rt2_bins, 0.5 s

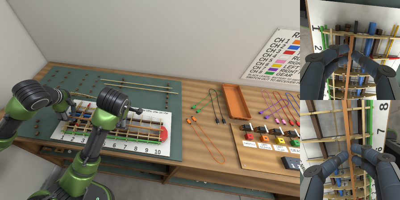R 475 -278 90, -11 0 -99, -97 -20 11, 2, tips 0 -10 145, 12 9 147, -12 9 147. L 426 -32 90, -5 1 -100, 98 19 -4, 2, tips 0 10 146, 12 -9 147, -12 -9 147. Base. Camera 225 -468 650, 59 17 -79, 33 -94 4

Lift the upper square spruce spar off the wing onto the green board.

0 211 113 128 127 130 128 255 128 128 128 128 128 128 128 128 128 211 112 128 128 128 128 255 128 128 128 128 128 128 128 128 128 128 128 128
